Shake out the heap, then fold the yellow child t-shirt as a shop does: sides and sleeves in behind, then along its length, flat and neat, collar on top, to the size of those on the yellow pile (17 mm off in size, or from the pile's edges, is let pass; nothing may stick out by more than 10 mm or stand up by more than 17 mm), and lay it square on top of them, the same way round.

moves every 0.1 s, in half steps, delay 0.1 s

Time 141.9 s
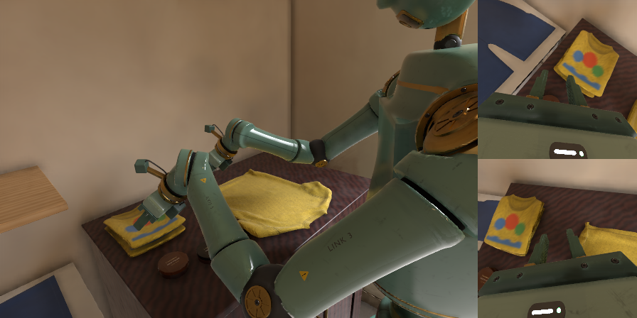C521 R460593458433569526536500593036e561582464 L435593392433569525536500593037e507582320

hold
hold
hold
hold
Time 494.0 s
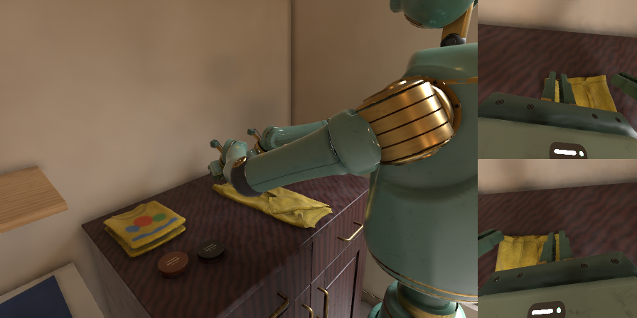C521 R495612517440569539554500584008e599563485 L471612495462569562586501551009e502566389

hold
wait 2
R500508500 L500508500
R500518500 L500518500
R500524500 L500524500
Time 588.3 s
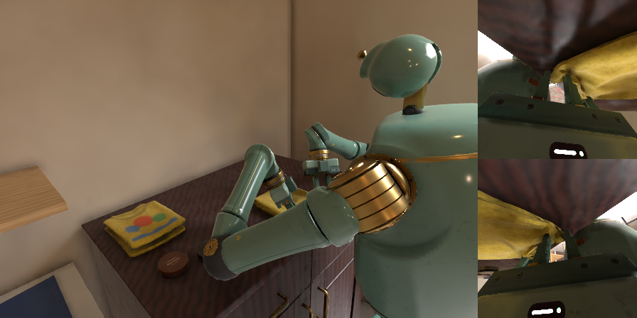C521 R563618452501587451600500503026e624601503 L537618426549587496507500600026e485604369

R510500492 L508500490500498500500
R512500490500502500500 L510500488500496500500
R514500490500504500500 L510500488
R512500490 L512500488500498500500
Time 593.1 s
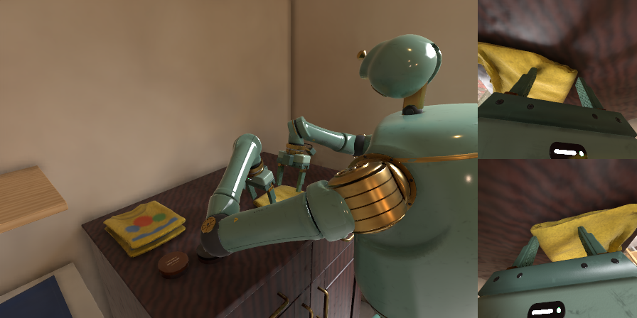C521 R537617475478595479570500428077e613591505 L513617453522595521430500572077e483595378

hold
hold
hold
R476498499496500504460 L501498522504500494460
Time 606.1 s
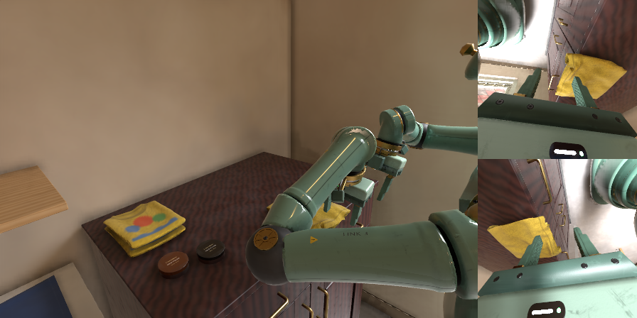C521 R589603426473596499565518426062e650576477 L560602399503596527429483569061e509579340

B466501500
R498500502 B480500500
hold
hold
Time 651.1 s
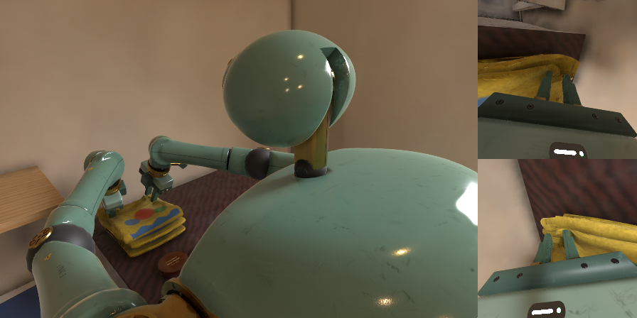C521 R417608455458585533567553448022e510572422 L394608432468584543451446569021e424572338

L496506498
hold
hold
R494502502500500500500 L492504500
R492502504502500502500 L490502502502500500500
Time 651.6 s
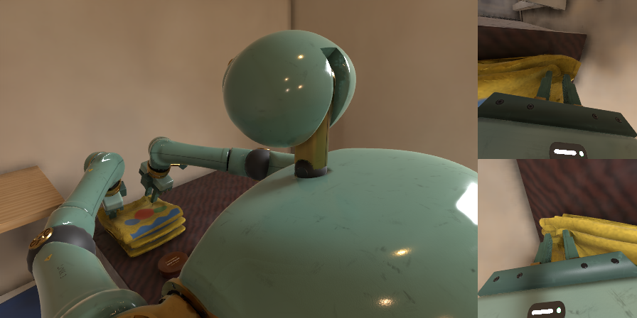C521 R417609455458585533567553448022e510572422 L394608432469584543451447569021e424572338

R490502506 L490502504502500502500
R490504508502500502500 L488502506502498502500
R488502506502500504500 L488502506504500502500
R490502508 L488502508504500502500
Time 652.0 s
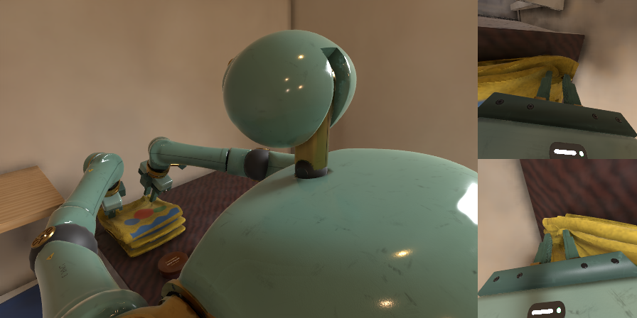C521 R416609456457583534566555449022e509572421 L393608433468584544451445568021e425572338

R490502508502500502500 L488502506
R488502506504500502500 L490502506502500502500
hold
hold
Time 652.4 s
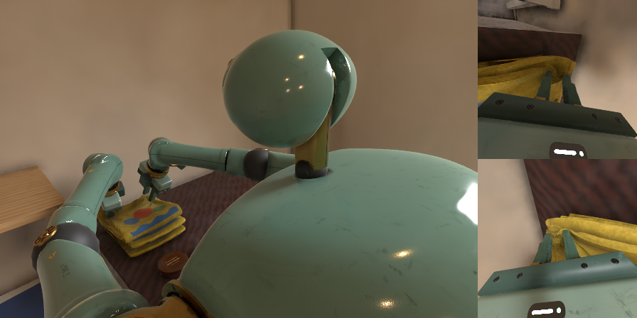C521 R415608457455582535565557450022e509572421 L392608434466582546452443567021e426572339

R496504502 L494502502
hold
hold
hold
R494504504500500502500 L494502504502500500500
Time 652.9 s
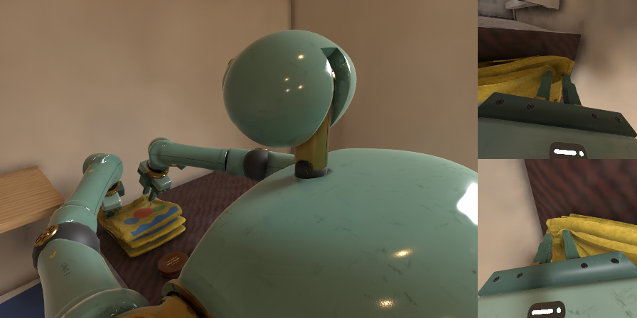C521 R415608457455582535565557450022e509572421 L391608434466582546452443567021e426572339

R492504506 L492502506
R490504508502500502500 L490502506502500502500
R490502506 L490502506
R492502508502500502500 L492502506502500502500
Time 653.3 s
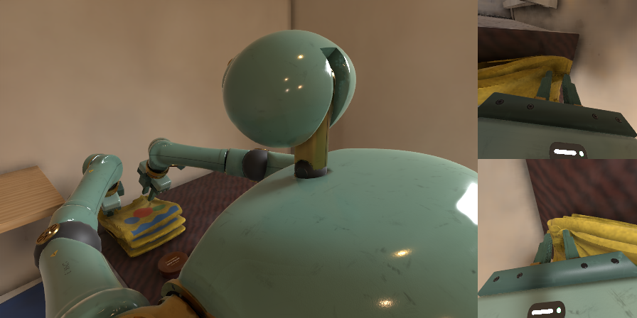C521 R414609458454581536564558450022e508572420 L390608435466581547453441566021e426572339

R492502508 L492502506
R492504508502500502500 L492502506502500500500
R490502506 L492500508502500500500
R490502506502500502500 L490500508502500502500
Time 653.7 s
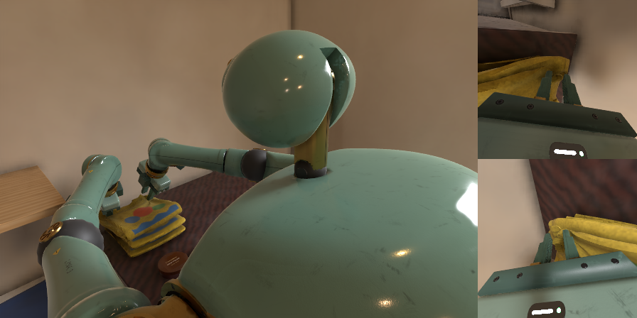C521 R413608459453580536563559451022e508572420 L389608436465580548453441565021e427571340

R492502506502500502500 L492500508502500502500
R494502506502500502500 L494498508504500502500
R494502506502500502500 L494498508
R496502506
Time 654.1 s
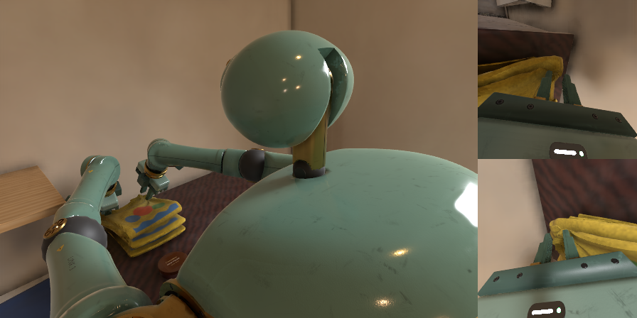C521 R411608460452579537563561451022e507571419 L387608438464579550453439564021e428571341

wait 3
R500502502
hold
L500500502
L500502502
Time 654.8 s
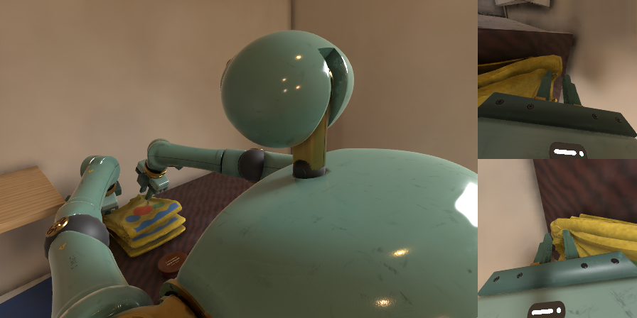C521 R411608461451579537562561451022e506571418 L387608438464579550454439564021e429570342

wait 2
L500500500
hold
R500500502 L500498500
R500490502 L502488500
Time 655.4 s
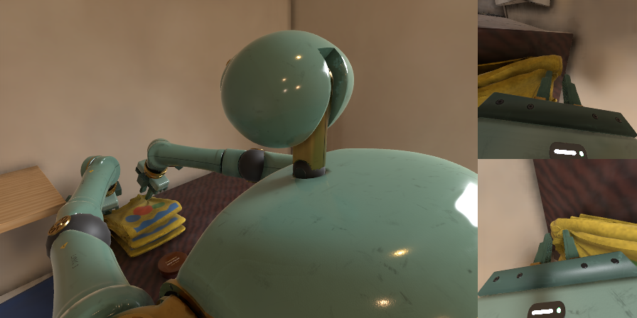C521 R411608461451579537562561451022e506571418 L387608438464579550454439564021e430570342

R500480500 L502478498498500500500
R500474500500500498500 L504472496
R502474498 L504474496498500498500
R502482498 L502482498
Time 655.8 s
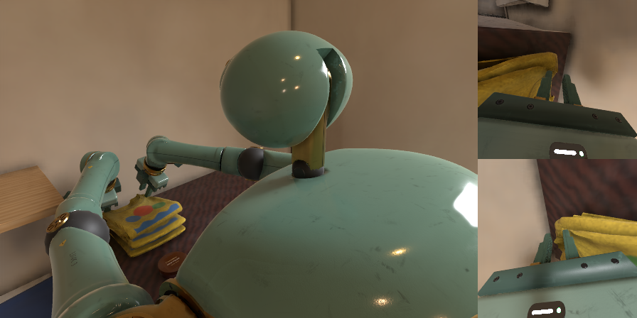C521 R411605461452579537563561451022e506569418 L387605438464579549454439564021e429568342

hold
hold
L500500498
hold
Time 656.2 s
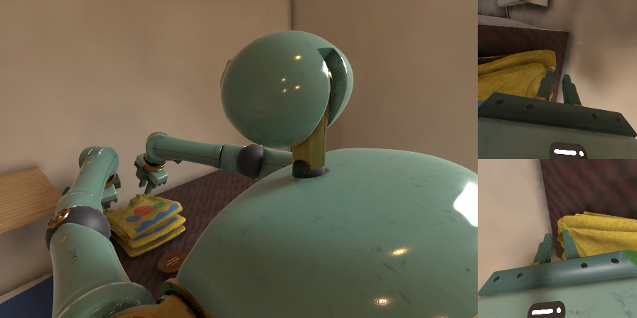C521 R411603461452580537563560451022e506568418 L388603438465580549453440565021e430567343

hold
hold
R502498498
R502496498 L500498498
hold
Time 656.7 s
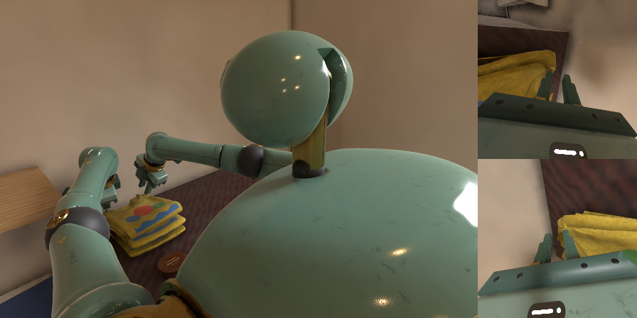C521 R411603461452580537563561451022e506568418 L388603438465580549453440565021e430567343

hold
R502498498
R502498498500500500540 L502498498500500500540
R512490490496502496540 L512490488496500496540
R523476473490502488540 L525476475488498492540
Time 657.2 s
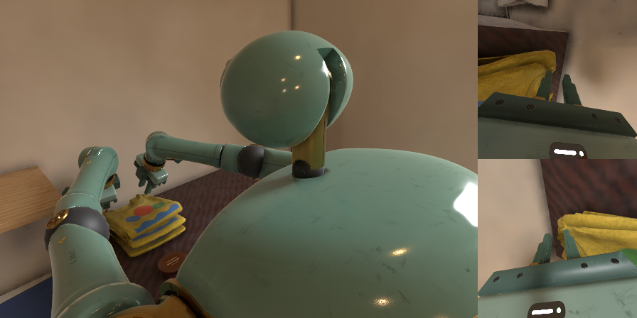C521 R411603461452580537563560451039e506568418 L388603438465580549453440565035e430567343

R533462463488502482540 L535464465484498488540
R537460459486502482531 L541460463482498486535
R537460459486502482500e502470506 L539460461482498486500
R537462459486502480500 L541460463480498486500
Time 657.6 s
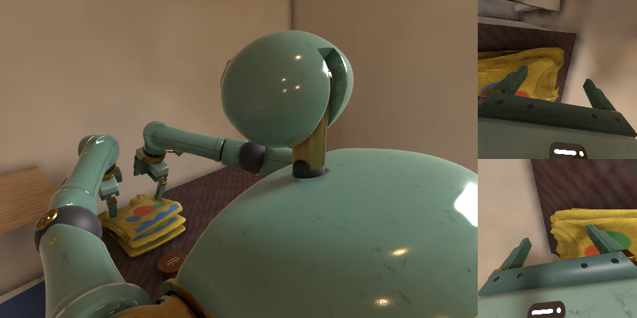C521 R417597454461587531568550446110e507565420 L394597432470587540448450569110e427565341

R537460459486502480500 L539460461480498484500e504466502
R535460457484502480500 L541458461482498484500
R527468467488502486500 L531468469486498490500
R514486482
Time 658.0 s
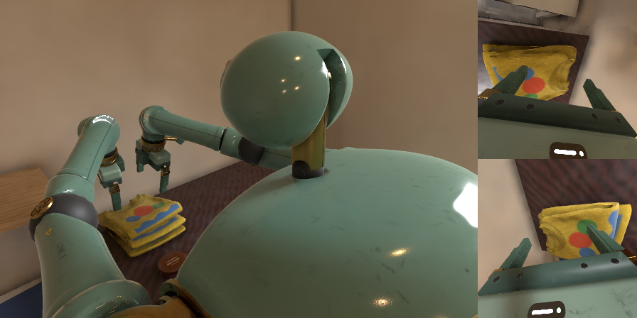C521 R424589446473594522572535440110e507559420 L402589424479594528443465574110e427559341

hold
R502500500500500498500 L500498500498500498500
hold
hold
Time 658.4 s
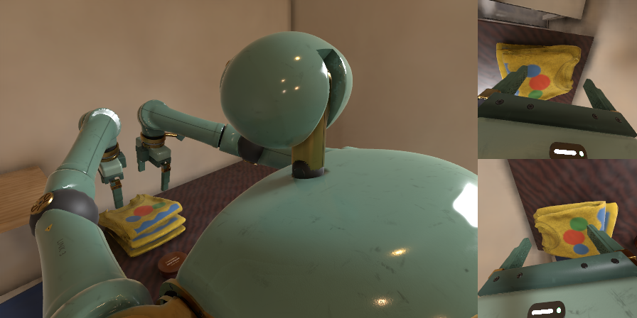C521 R426588444476595520573531439110e507558419 L403588423481595524442469575110e428558342

hold
hold
R520516482492500498460 L528516481500492494460
R539530463486500498460 L551532465500486486460
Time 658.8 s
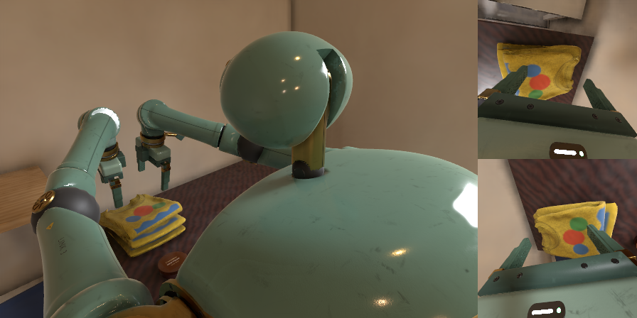C521 R426588444476595520573531439110e507558419 L404587423481595524441469575108e428557342

R549538457484500498460 L561540457498482484460
R551538457482500496460 L563540457498482482462
R551540455482500496463 L563540457498484482500
R547538457482500496500 L559540457496484482500
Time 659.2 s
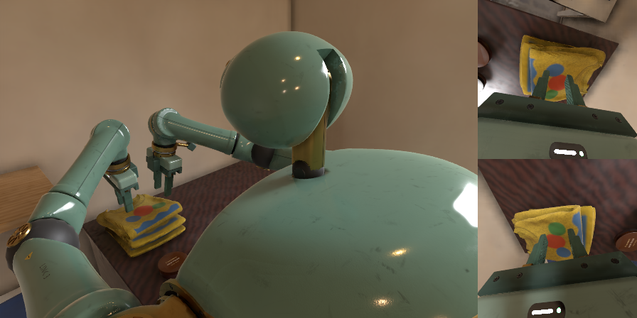C521 R436596435478597509573522436031e515566427 L417596414489597522429477567032e421567335

R531536469488500496500 L541534471496490486500
R516532486492500496500 L520532486496496490500
R506530492494500496500 L508532494496500494500
R506528496496500496500 L504530496496500496500
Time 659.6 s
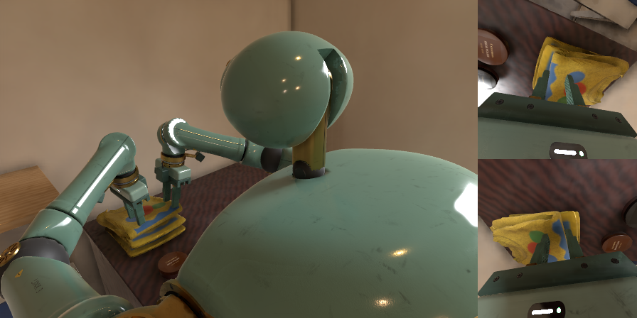C521 R441603430480598501573516434032e521572431 L424603409496598520424484563032e418573331

R506526496498498496500 L504524496
R504520498 L502520498
R500518498500500500500 L500516498
R500518498 L500516498
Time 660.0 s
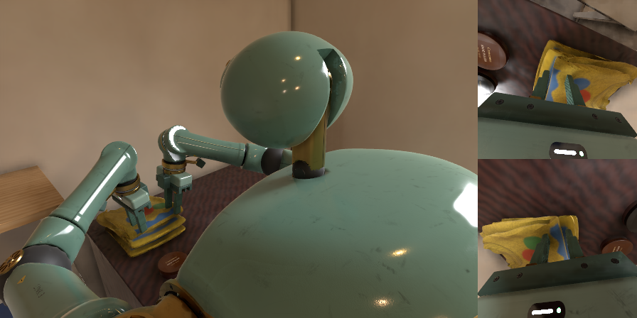C521 R442608430482598500574514434032e522575430 L424608409497598518424486563032e418576330

R500518500 L500518498
R502516500 L500518500
R502510500 L500510500
hold
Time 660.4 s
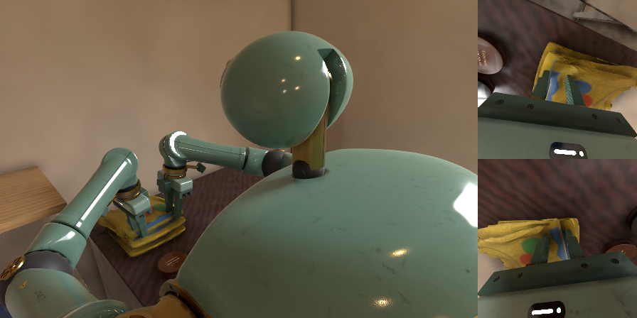C521 R442612430481598500574514434032e522577430 L424612409497598518424486563032e418579330

hold
hold
R498500500500500500497 L500502500500500500497
R496500502 L498500502
R496500502500500500497 L496500502500500500497
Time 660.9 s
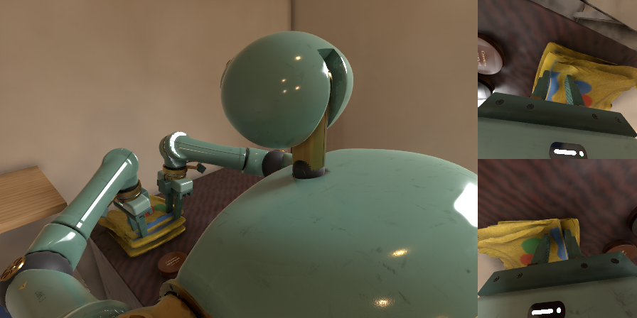C521 R442612430481598500574514434029e522577430 L424612409497598518424486563031e418579330

R496500502 L496500504500500500497
R496500502500500500497 L496500504500500500497
R496500504 L496500504500500500497
R496500504500500500497 L496500504500500500497
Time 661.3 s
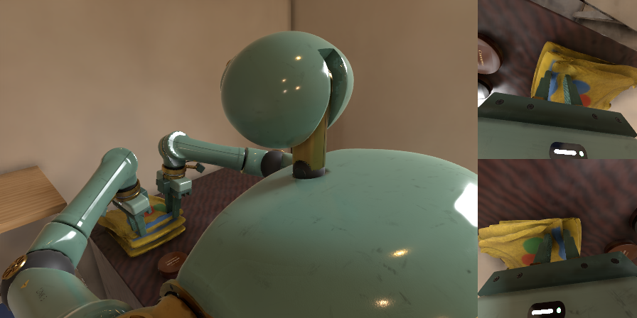C521 R441612431481598500574514434023e521577430 L423612410497598518424486563023e419579330

R496500504 L496500504500500500497
R496500504500500500497 L496500504500500500497
R496500504 L496500504500500500497
R496500502500500500497 L496500502
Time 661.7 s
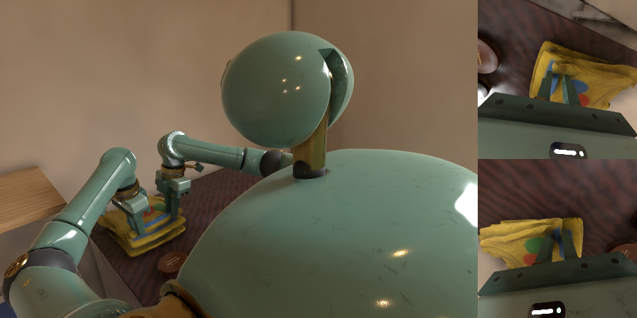C521 R440612431481598500574514434019e520577429 L422612410497598518424486563019e419578331

L498500502500500500497
R500500500500500500497
L500502500500500500497
R500502502500500500497
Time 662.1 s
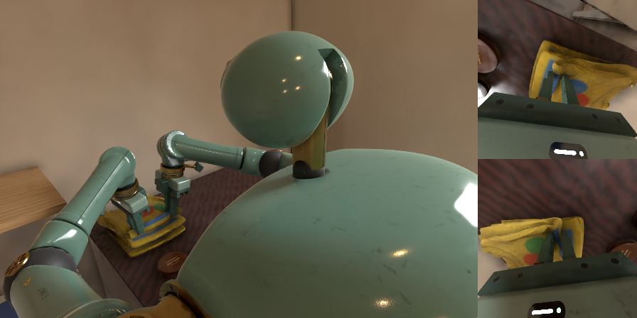C521 R440611431481598500574514434015e520577429 L422611411498598518424486563015e419578331

L498502500500500500497
R500502500500500500497
L500502500500500502497
R500502502500500500497 L500502500
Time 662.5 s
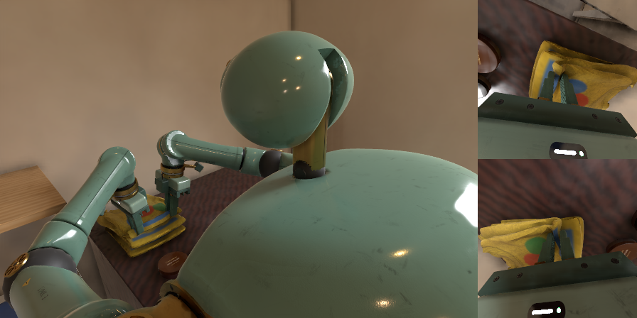C521 R440611431481598500574514434012e520577429 L422611411498598519424486563013e419578331

L500502500498500500497
R500502502500500500497
L500502502500500500497
hold
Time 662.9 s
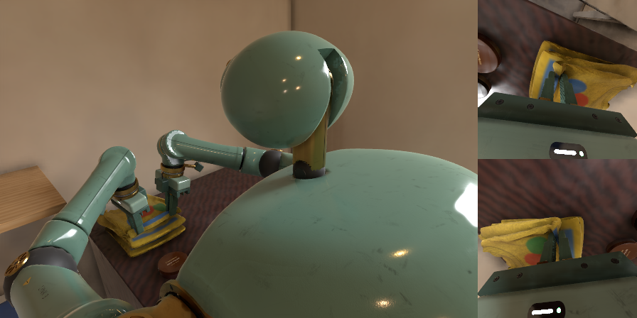C521 R440611431481598499574514434007e520576429 L422611411498598518424487563011e419578331

L498502500500500500497
hold
R500498500 L500498500
R500494500 L500494500
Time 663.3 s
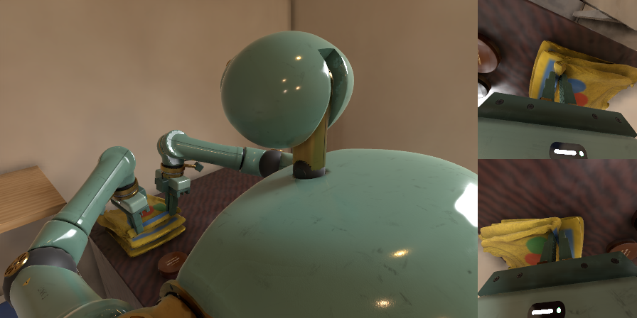C521 R440611431481598499574514434007e520576429 L422611411498598518424486563010e419578331

R502494496502502500500 L500494498
R506498492502504500497 L502496494500504500500
R508498490500504500500 L504498490500506500497
R506500488500504498500 L504500490
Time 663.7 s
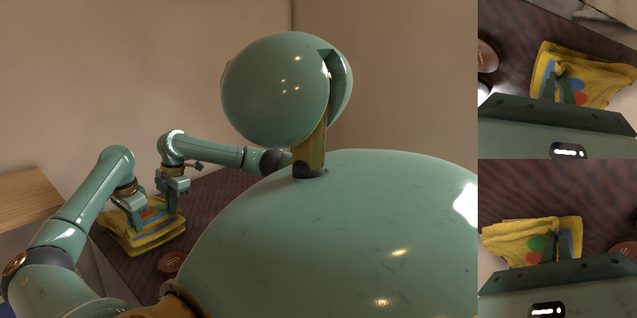C521 R440610431481598501573514433005e520576429 L422610410498598518425486565008e419577331

R506500488500506498500 L504500492500504500500
R506498488 L502500492500504500500
R506498490500504500506 L502500492500504500500
R506500488500504500500 L504500490500504500500
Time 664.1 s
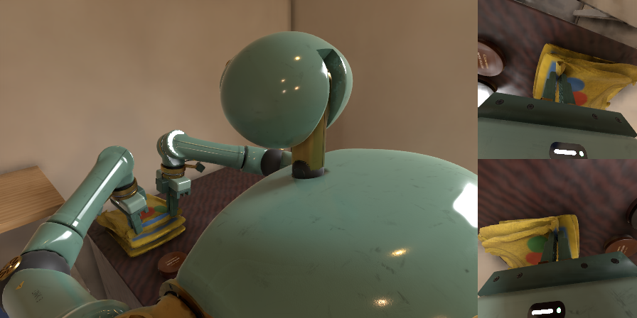C521 R441610428482598501571514431005e521576430 L422610409498598519427486567008e418578329

R506500488500504500506 L504500490498506500500
R506500488500504500500 L504500492
R506498494498504500500 L502500494500504500500
hold
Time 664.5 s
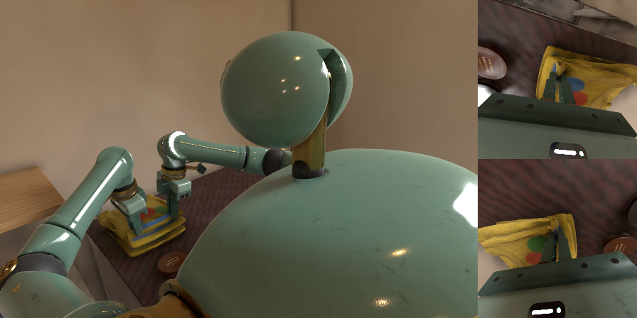C521 R442610426482598502569514429006e522576430 L423610407499598518429486569008e417578328

L500500498500500500500
R500500498
hold
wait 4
R504500496 L504500496
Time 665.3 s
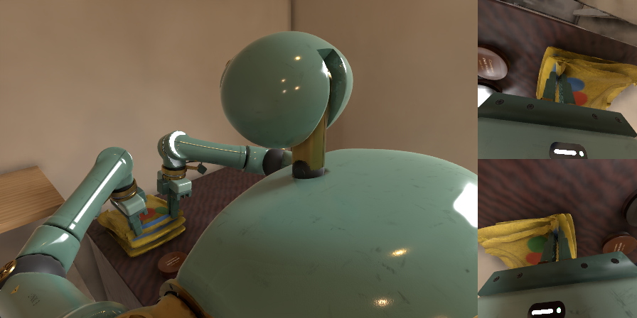C521 R442610426482598501568513428006e522576431 L423610407499598519429486569008e417579328

R504500494
R504500496 L504500496
hold
hold
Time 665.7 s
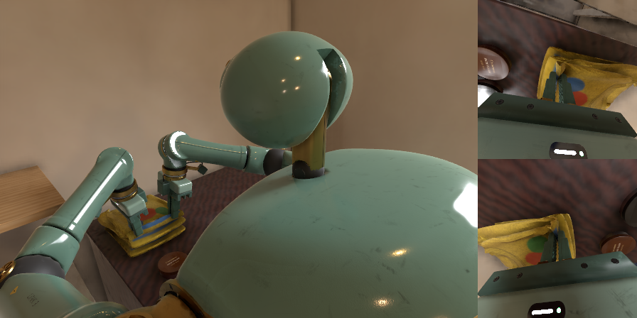C521 R443610426482598501568514428006e523576431 L423610406499598519429486569008e416579327

hold
R504500496500500500516 L504498496500500500514
R506498492 L506498492
R508498492 L508498492
R508496492 L508498492
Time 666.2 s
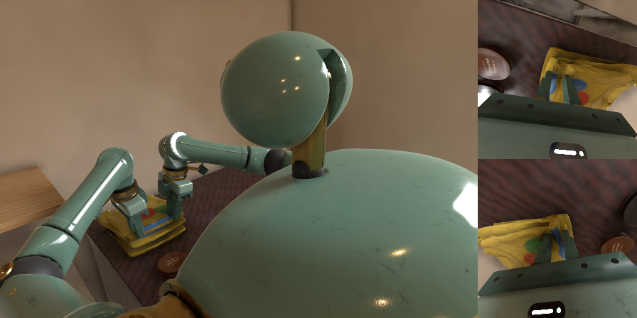C521 R444611425482598501568513428022e523576431 L424610406499598519429486569022e416579327

R512498490 L512498490
R514498486 L514498486
R516500486 L516498484
R516500484 L516500484
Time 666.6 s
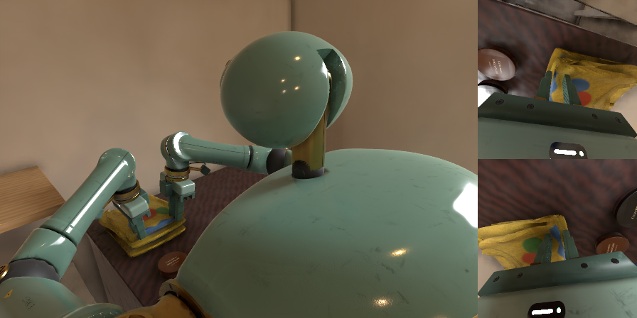C521 R446610423482598501568514428022e525576432 L426610404499598519429486569022e415579325

R516500484 L516500484
R516498486 L516498486
R512492488 L512492488
R510486490 L510486490
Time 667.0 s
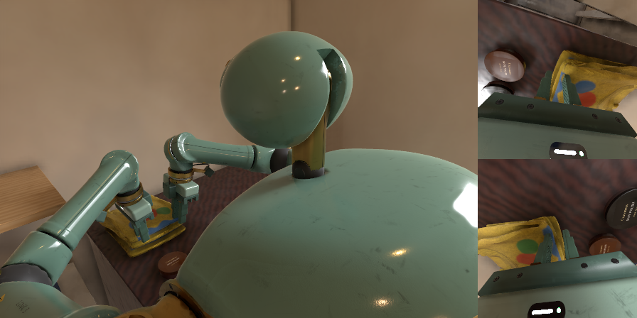C521 R449610420482598501568514428022e527576433 L429610401499598519429486569022e413579323

R508482492 L508484492
R506484494 L506484494
R504490496 L504488496
hold
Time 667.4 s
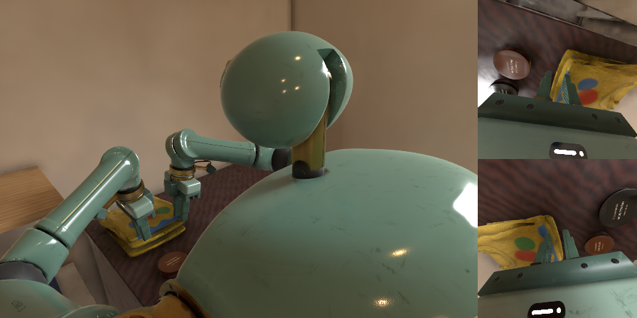C521 R450607418482598501568514428022e528574434 L431607399499598519429486569022e412577323

hold
hold
R490486510506496500540 L486486508498504506540
R479472523512494498540 L472472519498508510540
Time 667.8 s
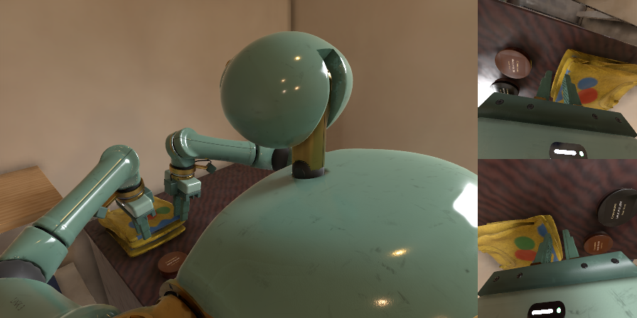C521 R450607418482598501568514428022e528573434 L431607399499598518429486569022e412576323

R471464529514492498540 L467464525498510512540
R471464529512492498540 L465466525498510512540
R471464531512492498540 L465464525498510514540
R471466531514492498518 L465464527498510514520
